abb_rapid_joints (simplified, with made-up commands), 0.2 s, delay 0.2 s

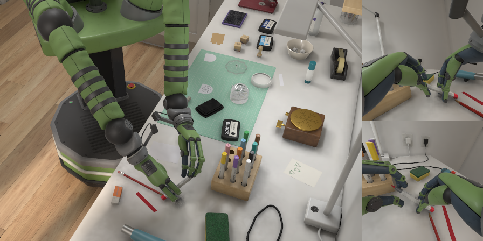R joints -5 75 -3 52 27 14 -22, 896 -35 25, 6 43 -90, 99 6 9, 9, tips 14 29 147, 23 53 144, 6 53 145. L joints -18 72 -14 82 9 -55 12, 881 20 64, 71 -32 -63, -70 -24 -67, 30, tips 15 -19 147, 23 -64 144, 6 -64 143. Torso joints 432. Camera 1614 -342 1097, -64 30 -70, 40 92 2
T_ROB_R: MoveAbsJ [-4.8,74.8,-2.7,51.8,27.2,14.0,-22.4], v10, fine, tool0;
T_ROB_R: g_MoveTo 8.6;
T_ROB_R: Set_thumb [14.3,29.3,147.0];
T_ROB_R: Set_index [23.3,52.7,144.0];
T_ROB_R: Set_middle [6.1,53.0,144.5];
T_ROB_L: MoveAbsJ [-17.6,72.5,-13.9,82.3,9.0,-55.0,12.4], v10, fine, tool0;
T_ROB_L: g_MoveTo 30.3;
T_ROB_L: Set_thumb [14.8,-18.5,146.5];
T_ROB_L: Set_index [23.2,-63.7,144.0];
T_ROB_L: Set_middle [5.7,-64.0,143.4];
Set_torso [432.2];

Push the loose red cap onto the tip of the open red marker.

T_ROB_R: MoveAbsJ [-1.9,69.3,1.5,59.4,27.1,9.8,-26.2], v200, fine, tool0;
T_ROB_R: g_MoveTo 0.0;
T_ROB_R: Set_thumb [17.0,48.7,145.4];
T_ROB_R: Set_index [20.3,39.8,137.7];
T_ROB_R: Set_middle [5.5,42.0,138.6];
T_ROB_L: MoveAbsJ [-16.7,65.0,-11.4,95.6,16.5,-61.7,18.9], v300, fine, tool0;
T_ROB_L: g_MoveTo 30.0;
T_ROB_L: Set_thumb [14.8,-18.3,147.2];
T_ROB_L: Set_index [23.1,-63.9,143.2];
T_ROB_L: Set_middle [5.7,-63.7,143.2];
